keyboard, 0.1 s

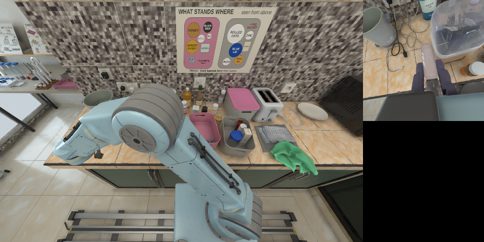R -314 446 342, 4 58 82, 100 0 -5, 23. Base. Head 0 49. Camera 1557, 0 75 66, 100 0 0

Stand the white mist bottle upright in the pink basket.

> d15 r13 w6 k3 q4 x23
